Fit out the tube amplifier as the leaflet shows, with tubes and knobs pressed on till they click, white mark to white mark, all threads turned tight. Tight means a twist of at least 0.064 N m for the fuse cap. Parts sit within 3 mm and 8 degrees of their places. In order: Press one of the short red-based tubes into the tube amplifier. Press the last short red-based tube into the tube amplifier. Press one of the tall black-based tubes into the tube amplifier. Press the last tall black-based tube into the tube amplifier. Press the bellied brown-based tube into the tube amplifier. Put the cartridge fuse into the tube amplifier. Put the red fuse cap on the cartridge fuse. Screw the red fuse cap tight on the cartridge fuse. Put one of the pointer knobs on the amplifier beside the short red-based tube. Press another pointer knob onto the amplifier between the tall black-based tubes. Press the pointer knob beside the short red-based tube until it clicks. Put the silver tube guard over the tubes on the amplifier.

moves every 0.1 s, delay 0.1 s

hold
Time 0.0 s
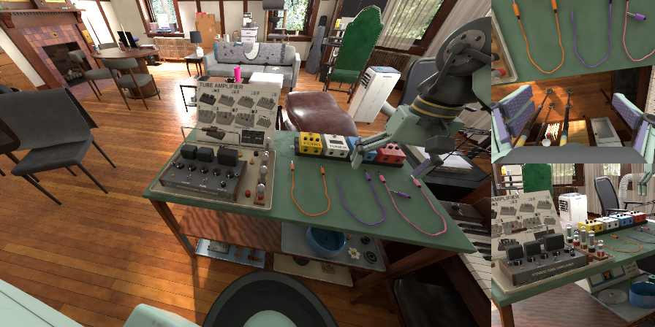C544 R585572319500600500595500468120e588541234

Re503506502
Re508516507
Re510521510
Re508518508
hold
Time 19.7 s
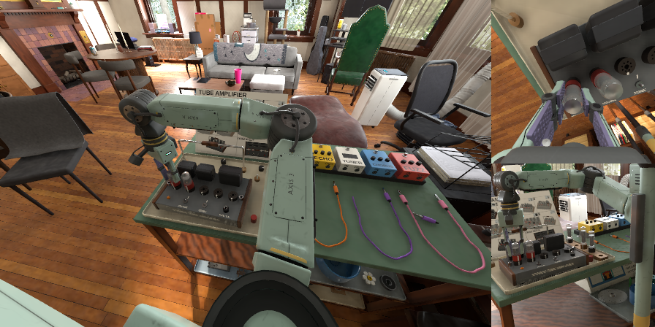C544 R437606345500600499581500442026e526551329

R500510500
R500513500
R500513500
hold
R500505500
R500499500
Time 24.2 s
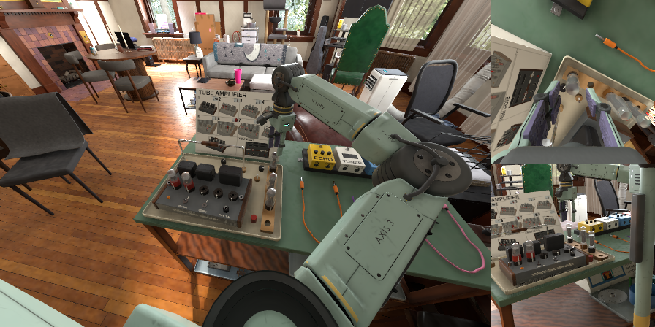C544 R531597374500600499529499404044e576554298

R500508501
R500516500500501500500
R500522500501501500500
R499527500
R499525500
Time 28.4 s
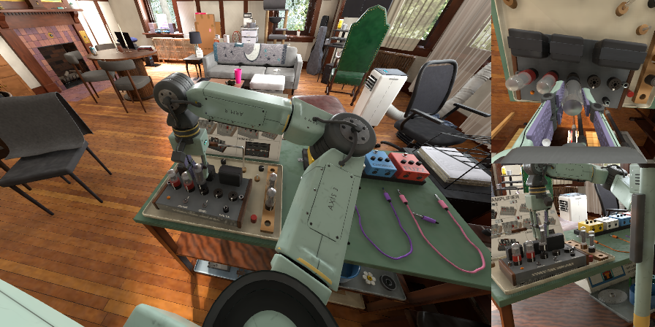C544 R464595339500600500599500488028e550552319

R500505500
R500506500
R500506500
R500506500
R500506500
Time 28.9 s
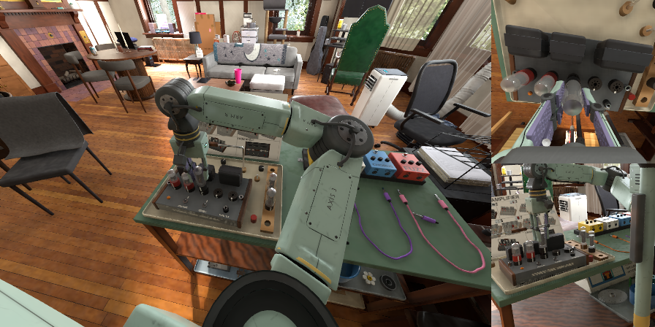C544 R464598339500600500600500490028e550553320

R500504500
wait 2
R500500500
R500504500
R500507500
R500510500
R500513500
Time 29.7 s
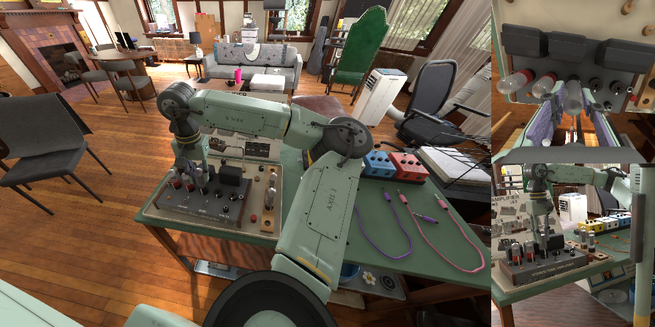C544 R464599339500600501600500490028e551554320

hold
hold
R499505500
R499498500
R499497500
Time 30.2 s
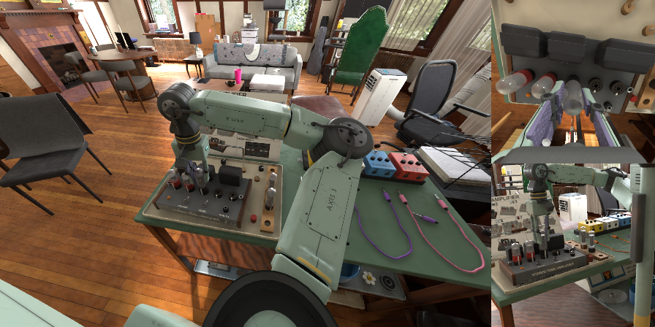C544 R464599339500600501600500490028e551554320

hold
hold
R500499500500500500500
hold
hold
hold
R500500500
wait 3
R500500500500500500510
hold
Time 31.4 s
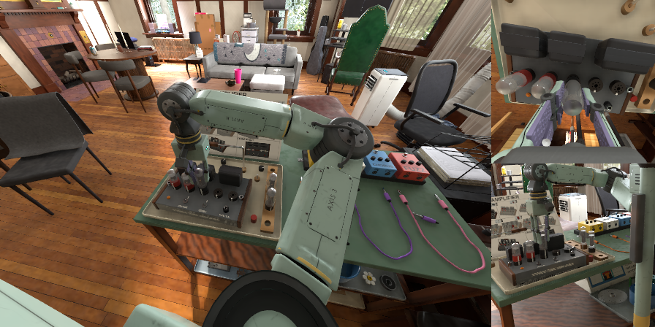C544 R464599339500600500600500490028e551554320

hold
hold
R500498500
R500490500
R499481500
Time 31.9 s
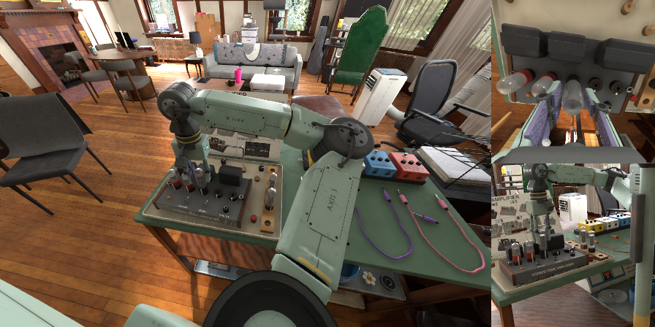C544 R464599339500600500600501490039e551554320

R500470500
R503465499
R512470498500498500500
R523482496500496500500
R539493494500494499500e531503480
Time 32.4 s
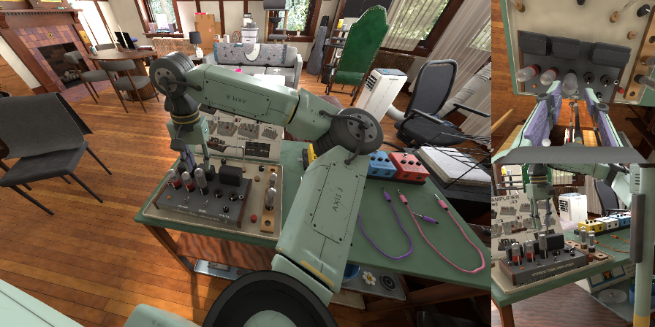C544 R467585338499600501600501492039e551548318

R552498492500493499505e544499466
R561502490499491500500e550496454
R564505488499490500500e549500449
R567513488499490499500e548508445
R566520488500490499500e543509441
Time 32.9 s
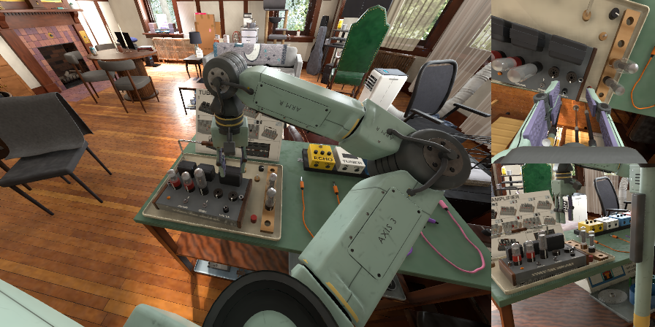C544 R495585333499600500600501507044e572548300

R559525490500492499500e534505442
R552527491499493499500e527509450
R537521494499495499500
R522513496500496500500
R509506498
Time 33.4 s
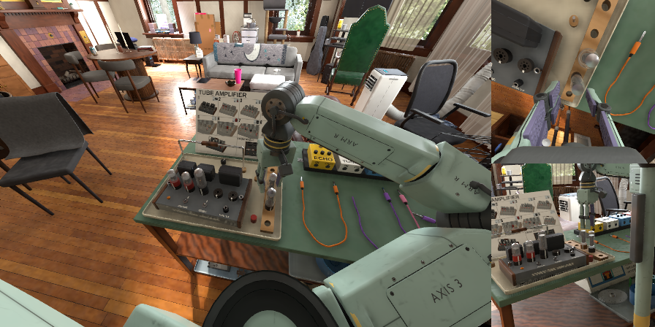C544 R520596329500600500598500519044e589554274

hold
R500500500
hold
R500501500
R500504500
R500509500
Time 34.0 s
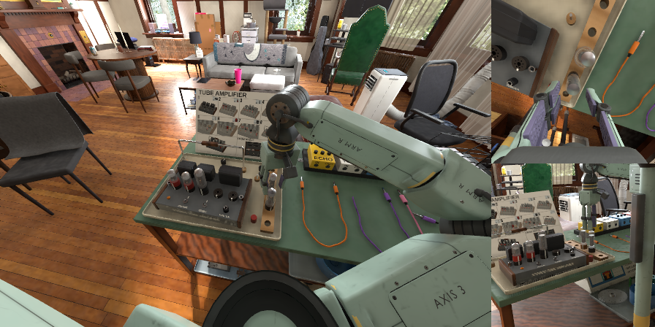C544 R522597328500600500598500520044e590556272

R500516500
R500523500499500499500
R500526500
R501525500
R501518499
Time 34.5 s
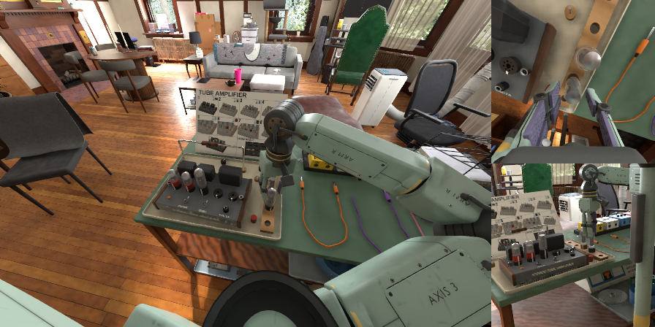C544 R522606328501600499598500520044e591560273

R500511499500501500472
R500505500
hold
R500500500
hold
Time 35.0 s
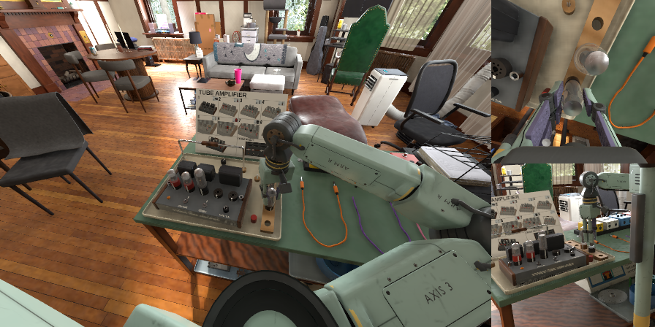C544 R522612328501600499598500519029e591563273

hold
hold
hold
hold
hold
R500493500
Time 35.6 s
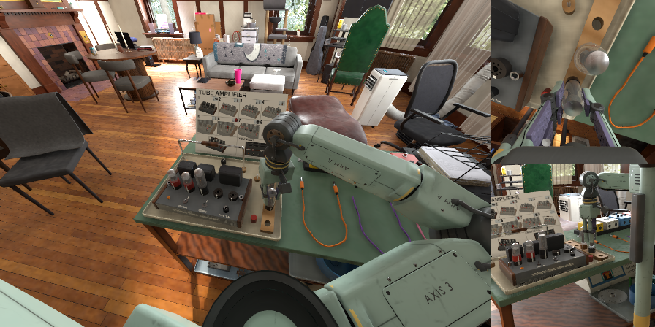C544 R522612328501600499598499519028e591563273

R499483500
R495468501500501500500
R488458502500503500500e490472508
R476457504500506500500
R464465506500509500500
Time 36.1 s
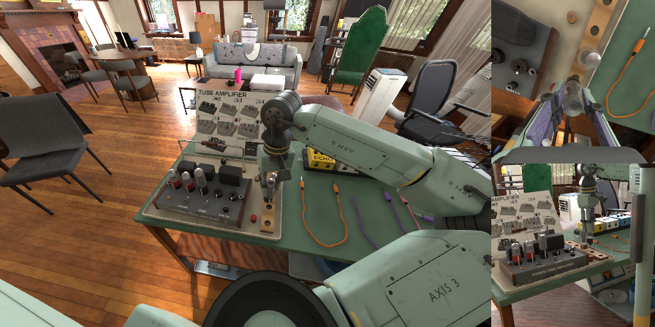C544 R519598329501600499599499517028e589556274

R453478508500511500500
R447490509500513500500
R445498509500513501500e469484540
R445500509501513501500e467493543
R451503508501512501500e469500540
